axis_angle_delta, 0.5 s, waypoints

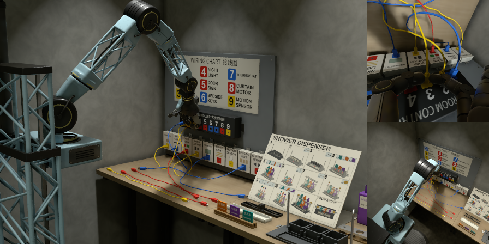R 830 42 230, 42 30 -86, 2 94 34, 7, tips 0 -18 157, 30 126 155, 0 12 159, -30 126 156. Base. Camera -884 -1632 700, 69 70 -18, 71 -70 0

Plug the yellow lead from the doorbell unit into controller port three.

position: 1.0 0.0 -0.1; rotation: -0.08 -0.06 -0.99 0.4; gripper: 0.0; thumb: 0.0 0.8 -0.3; index: 0.0 0.0 0.0; middle: 0.0 -1.3 -0.7
base: 0.0 0.0 0.0
